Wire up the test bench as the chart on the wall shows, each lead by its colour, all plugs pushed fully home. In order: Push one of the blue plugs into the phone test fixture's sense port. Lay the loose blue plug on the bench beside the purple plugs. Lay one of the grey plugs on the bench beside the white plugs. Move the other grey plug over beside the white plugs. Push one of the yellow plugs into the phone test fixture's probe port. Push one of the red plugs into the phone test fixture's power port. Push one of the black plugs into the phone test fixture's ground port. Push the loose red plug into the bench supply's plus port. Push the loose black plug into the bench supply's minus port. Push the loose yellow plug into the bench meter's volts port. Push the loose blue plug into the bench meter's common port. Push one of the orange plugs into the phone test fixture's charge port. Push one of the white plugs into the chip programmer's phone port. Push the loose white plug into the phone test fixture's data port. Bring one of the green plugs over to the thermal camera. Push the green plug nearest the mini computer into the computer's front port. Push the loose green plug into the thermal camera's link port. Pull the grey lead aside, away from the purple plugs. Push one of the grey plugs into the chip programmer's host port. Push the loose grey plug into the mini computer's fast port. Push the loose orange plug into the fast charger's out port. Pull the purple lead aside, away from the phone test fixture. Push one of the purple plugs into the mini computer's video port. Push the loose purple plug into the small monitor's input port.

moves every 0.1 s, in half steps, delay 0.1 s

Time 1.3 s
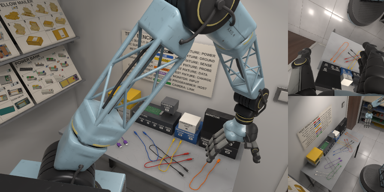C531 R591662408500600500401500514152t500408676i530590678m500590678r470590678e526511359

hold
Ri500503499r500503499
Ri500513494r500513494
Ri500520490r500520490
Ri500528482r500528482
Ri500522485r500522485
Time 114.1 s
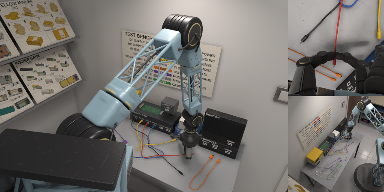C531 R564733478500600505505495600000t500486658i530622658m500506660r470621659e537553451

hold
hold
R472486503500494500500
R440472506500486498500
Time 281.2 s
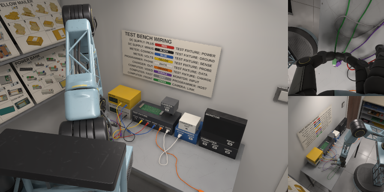C531 R441733506504599510535489593000t500486658i530621659m500506660r470624657e437550478

hold
R502466500498496498500
R504430500498492496500
R504392500498490494500
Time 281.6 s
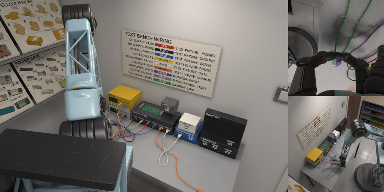C531 R442726506505599510532489594000t500486658i530623658m500506660r470625656e434544474

R508376498498488492500
R508366500496484490500e433408396
R508364498496482490500e441416392
R510362500496480492500e457420393
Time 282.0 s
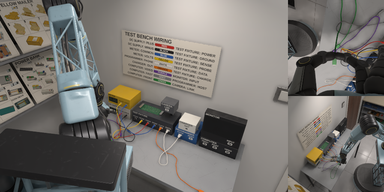C531 R443700506509599509521489597000t500486658i530623658m500506660r470625656e424526454

R514364502498476492500e477424395
R516364506498472490500e495428398
R516364506498470490500e509434400
R516364506498468492500e521438403
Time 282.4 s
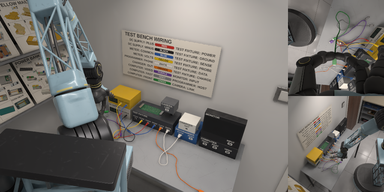C531 R446676507512599511505489599000t500486658i530623658m500506660r470625656e424510433

R518364506498468492500e533442405
R518364510500466492500
R520366513500464492500
R524368517498460494500
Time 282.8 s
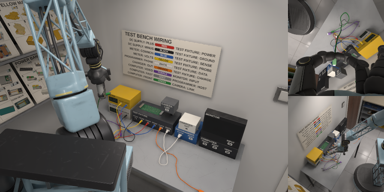C531 R449648509513598514481488597000t500486658i530623658m500506660r470625656e434498414

R525368523498458496500
R523376523500458498500
R520386519500462500500
R514400512500466500500
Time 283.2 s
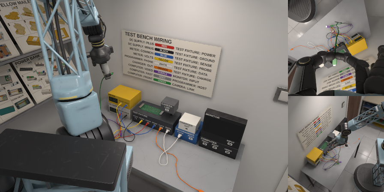C531 R454620513510598518450489586000t500486658i530623658m500506660r470625656e447492401

R512412510498470500500
R508422508498474500500
R506430506500478500500
R504440504500482500500
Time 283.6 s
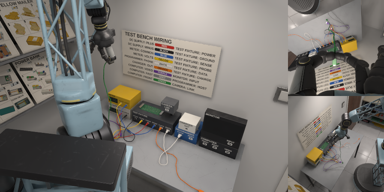C531 R456603515506598519435489575000t500486658i530623658m500506660r470625656e453491394

R504454502500484498500
R502474502
hold
hold
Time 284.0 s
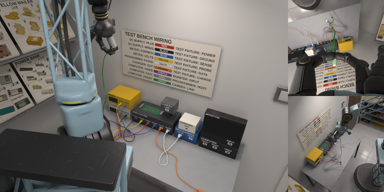C531 R456597515505598520429489570000t500486658i530623658m500506660r470625656e455490392

hold
hold
R502500500
hold
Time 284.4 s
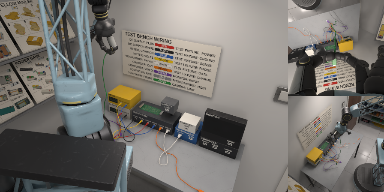C531 R456597515505598520429490570000t500486658i530623658m500506660r470625656e455490392

hold
hold
hold
hold
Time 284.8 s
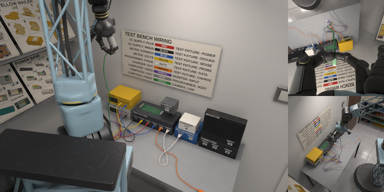C531 R456597515505598520429490570000t500486658i530623658m500506660r470625656e455490392

hold
hold
hold
hold
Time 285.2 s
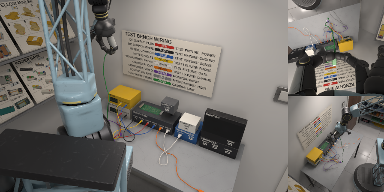C531 R456597515505598520429490570000t500486658i530623658m500506660r470625656e455490392

hold
hold
hold
hold
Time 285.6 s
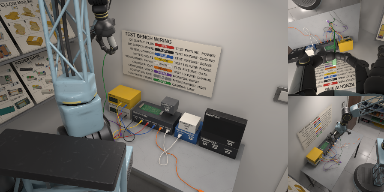C531 R456597515505598520429490570000t500486658i530623658m500506660r470625656e455490392

hold
hold
hold
hold
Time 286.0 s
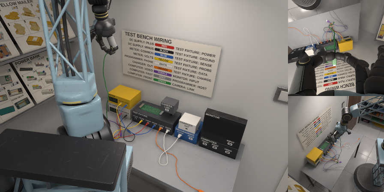C531 R456597515505598520429490570000t500486658i530623658m500506660r470625656e455490392

hold
hold
hold
hold
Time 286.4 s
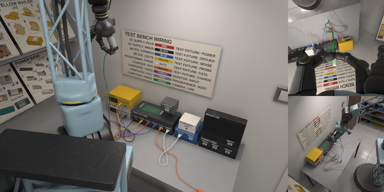C531 R456597515505598520429490570000t500486658i530623658m500506660r470625656e455490392

hold
hold
hold
hold
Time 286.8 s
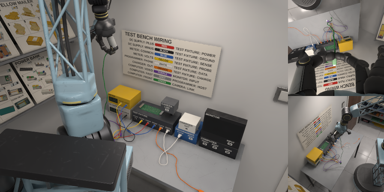C531 R456597515505598520429490570000t500486658i530623658m500506660r470625656e455490392

hold
hold
hold
hold
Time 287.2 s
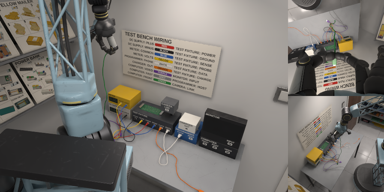C531 R456597515505598520429490570000t500486658i530623658m500506660r470625656e455490392

hold
hold
hold
hold
